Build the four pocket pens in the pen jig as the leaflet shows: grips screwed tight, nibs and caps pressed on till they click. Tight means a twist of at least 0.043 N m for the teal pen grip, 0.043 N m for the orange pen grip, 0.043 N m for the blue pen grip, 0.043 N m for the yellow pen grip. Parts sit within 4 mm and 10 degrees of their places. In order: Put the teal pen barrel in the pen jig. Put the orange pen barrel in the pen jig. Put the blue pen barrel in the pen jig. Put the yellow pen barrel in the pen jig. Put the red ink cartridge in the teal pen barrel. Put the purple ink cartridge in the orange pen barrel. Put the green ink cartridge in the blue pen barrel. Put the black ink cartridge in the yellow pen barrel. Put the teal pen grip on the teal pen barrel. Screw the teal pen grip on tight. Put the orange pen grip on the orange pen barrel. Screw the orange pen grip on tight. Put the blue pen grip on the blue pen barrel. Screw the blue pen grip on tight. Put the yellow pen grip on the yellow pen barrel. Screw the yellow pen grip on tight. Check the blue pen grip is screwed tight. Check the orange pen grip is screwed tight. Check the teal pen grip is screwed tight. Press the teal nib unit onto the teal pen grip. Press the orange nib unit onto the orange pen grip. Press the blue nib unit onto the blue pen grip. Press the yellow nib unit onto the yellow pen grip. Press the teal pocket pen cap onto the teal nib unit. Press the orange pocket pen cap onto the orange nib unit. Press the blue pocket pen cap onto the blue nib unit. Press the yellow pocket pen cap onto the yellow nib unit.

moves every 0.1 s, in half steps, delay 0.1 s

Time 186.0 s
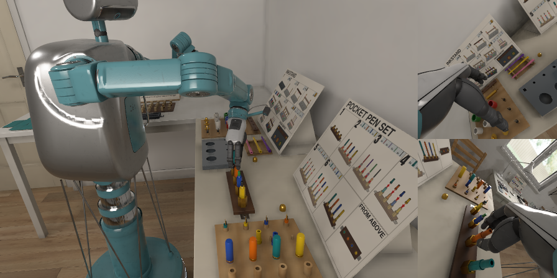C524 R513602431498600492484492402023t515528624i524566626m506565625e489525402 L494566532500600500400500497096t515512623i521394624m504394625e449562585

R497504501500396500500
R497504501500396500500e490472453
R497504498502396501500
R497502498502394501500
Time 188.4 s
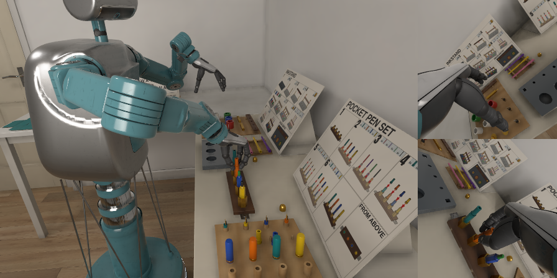C524 R512604431506600502596494527006t515536624i524555625m506559625e468534358 L494566532500600500400500497096t515512623i521394624m504394625e449562585

R501498503499610497500e567532592
R501500503498608499500e564522601
R501500503497608501500e560496608
R501500503497610501500e553468612
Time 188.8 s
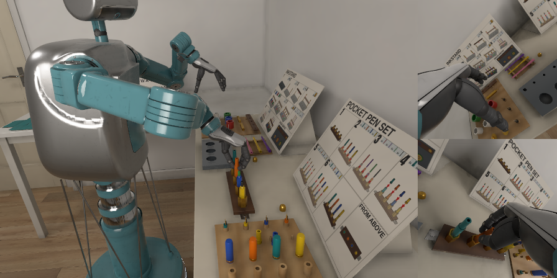C524 R513604431507600498586493449005t515537624i524554625m506559625e481538378 L494566532500600500400500497096t515512623i521394624m504394625e449562585

R502500501497610501500e542454607
R503498499496608502500e528452595
R503498499498608503500e518458584
R503498499500608500500e510484563
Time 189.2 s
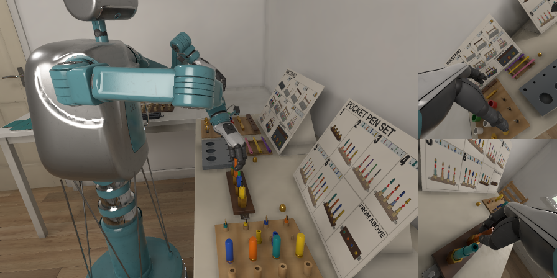C524 R513604431501600493521493403005t514536624i524554625m506559625e488529399 L494566532500600500400500497096t515512623i521394624m504394625e449562585

R501498498498608499500i498495498m500490496
R498500499499608502500i499498499m500488495e502516529
R498500499501608503500
R498498499500608500500
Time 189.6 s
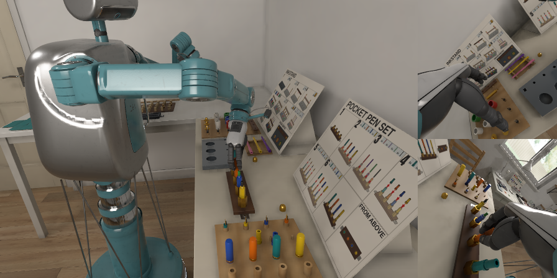C524 R514604431496600494443492418004t514537623i523551624m507561626e489532405 L494566532500600500400500497096t515512623i521394624m504394625e449562585

R498500499500594500500
R497500501502574501500t504514495m499486493
R496500502502544501500i500502501m499485493
hold
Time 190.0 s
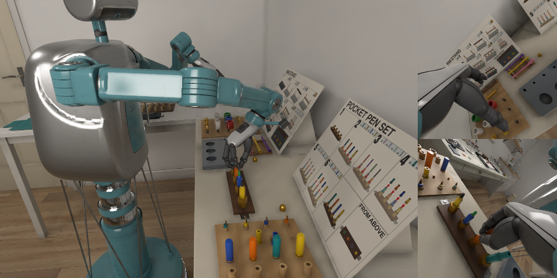C524 R514604430492600497406492468002t515538623i522548623m507562627e488536402 L494566532500600500400500497096t515512623i521394624m504394625e449562585

R497500505501502498500
Rt498512496m498485492
hold
Rt497510497m498487494
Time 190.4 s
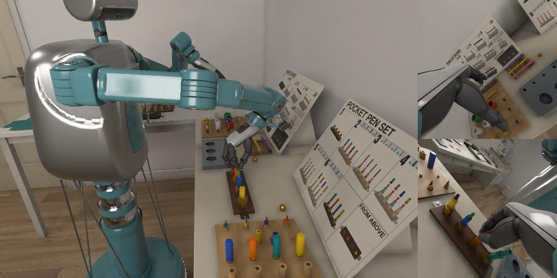C524 R513604430493600497405492471001t518539623i523550624m507561626e488536402 L494566532500600500400500497096t515512623i521394624m504394625e449562585

R499498506t499504498i500501500m499495498
Rt500500499i500501500m500501500
Rt500499500m501501500
Rt500499500i500502500m501501500
Rt500498500i500503500m500502500
Rt500496500i500506501m500504500
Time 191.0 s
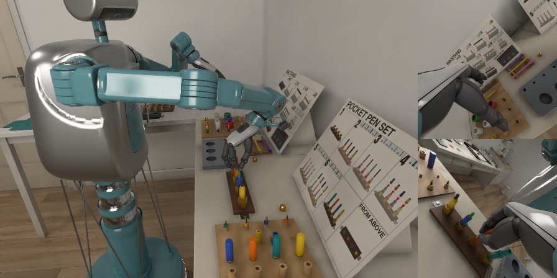C524 R513603430493600497404492471006t519537623i523552623m508564627e488536402 L494566532500600500400500497096t515512623i521394624m504394625e449562585

Rt498491500i501514501m499504499
Rt497492501i501516502m499502499
Rt497495501i501514501m499500499
Ri500503501
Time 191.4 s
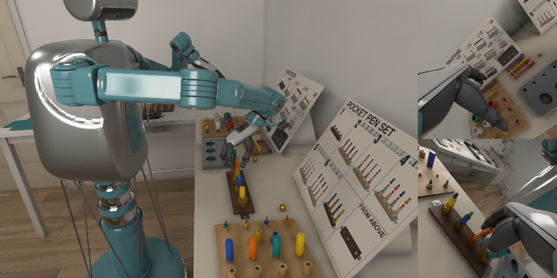C524 R513603431493600498405492471024t516528624i524568625m507567626e488536402 L494566532500600500400500497096t515512623i521394624m504394625e449562585

R501500498i500498500
Ri500496500
R500492500t500501500i500497500m500498500e501488503
R500476500t500504499m499498499e502472501
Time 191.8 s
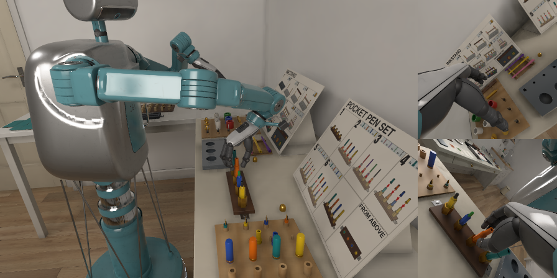C524 R513603431493600498405492471023t516528624i524566625m507566625e488535402 L494566532500600500400500497096t515512623i521394624m504394625e449562585

R500460500t500501500m500499500e502466497
R501454498500498500500e501466494
R500456496499490502500e499466497
R502466489499478502500e497466501
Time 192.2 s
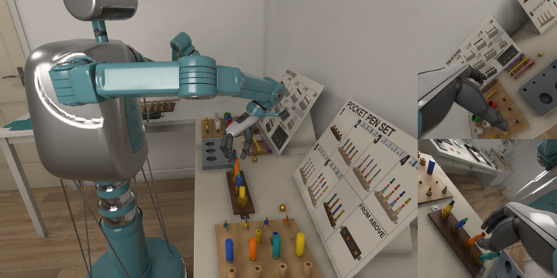C524 R513594430493600497406492468021t515529624i524565625m507565625e489527401 L494566532500600500400500497096t515512623i521394624m504394625e449562585

R504478481500468500500e499468502
R507484476500462500500
R507490472500462500500
R507494472500464500500
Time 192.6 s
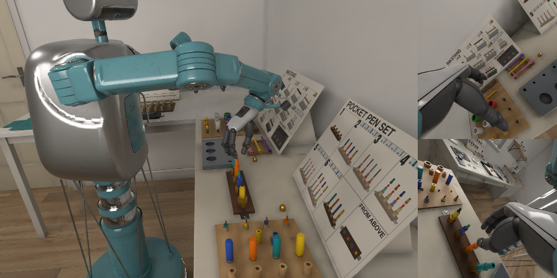C524 R515590425494600496417493444021t515529624i524565625m507565625e488521400 L494566532500600500400500497096t515512623i521394624m504394625e449562585

R507494472500464500500
R507496472500464500500
R507496472500464500500
R505498471500462500500
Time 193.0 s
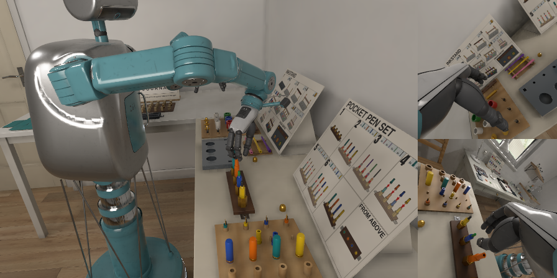C524 R516589419495600495436493424021t515529624i524565625m507565625e487519396 L494566532500600500400500497096t515512623i521394624m504394625e449562585

R506498469500462500500
R508498470500464500500
R507500472500464500500
R507500472498464499500
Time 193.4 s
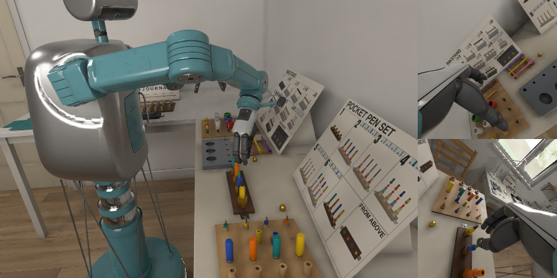C524 R517589413497600494460493409021t515529624i524565625m507565625e486516391 L494566532500600500400500497096t515512623i521394624m504394625e449562585

R505500471498464499500
R505502471500464500500e488482472
R508502470500464500500
R508502470500464500500
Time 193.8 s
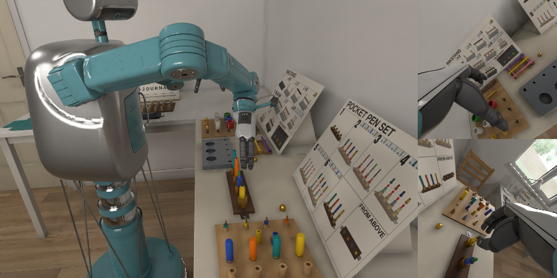C524 R519589406499600492486492401021t515529624i524565625m507565625e483512385 L494566532500600500400500497096t515512623i521394624m504394625e449562585

R505502471500464500500
R505502471500464500500e482498460
R507502472500464500500
R508502470500464500500
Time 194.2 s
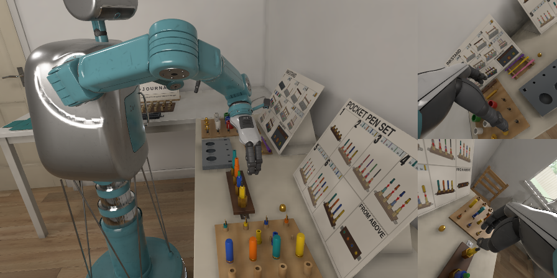C524 R520589400501600492513492401021t515529624i524565625m507565625e479511376 L494566532500600500400500497096t515512623i521394624m504394625e449562585

R508504470501464498500
R506504469501462498500
R505504471500462500500e469510450
R507504472500464500500e466522446
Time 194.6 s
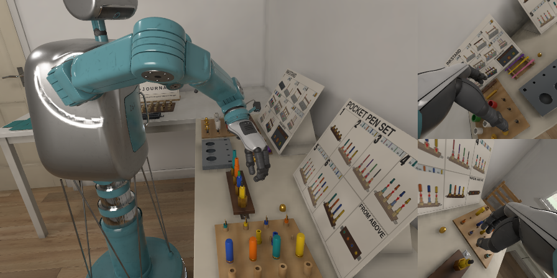C524 R522590393503600493541492409021t515529624i524565625m507565625e473511367 L494566532500600500400500497096t515512623i521394624m504394625e449562585

R507506472500464500500e463528444
R505504471500464500500e459526447
R505504471501464498500e456526449
R508504470501464498500e454526452
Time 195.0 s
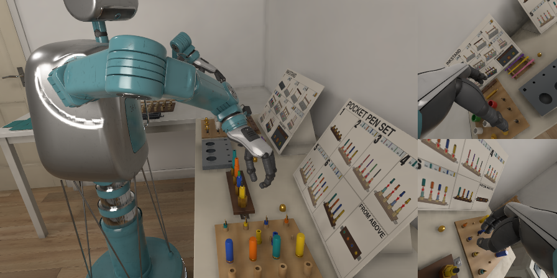C524 R524591387505600494564492423021t515529624i524565625m507565625e464517355 L494566532500600500400500497096t515512623i521394624m504394625e449562585

R506506469500464500500e449524452
R506508469500464500500
R507508472501464498500
R507506472501462498500e450520467
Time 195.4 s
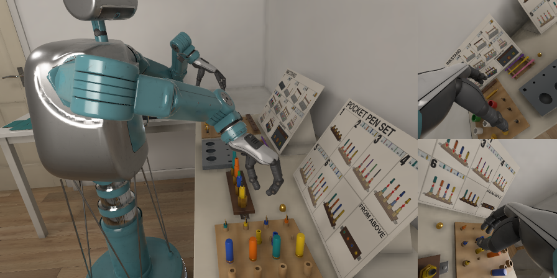C524 R525593381506600496582492444021t515529624i524565625m507565625e454521346 L494566532500600500400500497096t515512623i521394624m504394625e449562585

R505506471500462500500e449524468
R506508469500464500500
R508510470501464498500
R507512472500464500500
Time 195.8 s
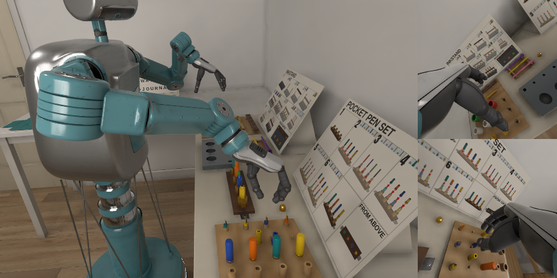C524 R526594374507600498595492469021t515529624i524565625m507565625e444525341 L494566532500600500400500497096t515512623i521394624m504394625e449562585

R506512473500464500500
R506514473500464500500
R506516473500464500500
R504520477500462500500
